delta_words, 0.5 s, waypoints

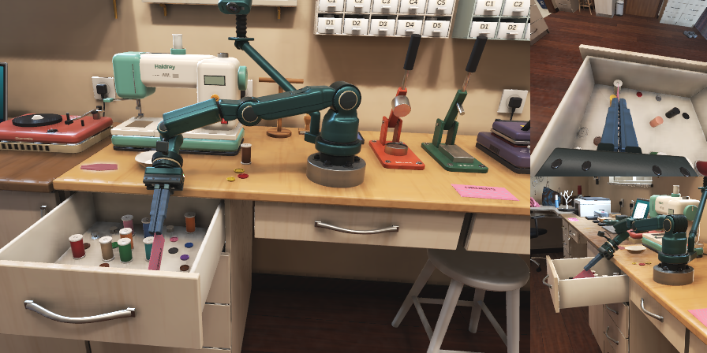R -217 397 683, 0 62 -78, -100 0 0, 1. Camera 532, 1 37 93, 100 -3 0

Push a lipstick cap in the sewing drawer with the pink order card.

R left 11 up 53 away 4 cw 1 open 2
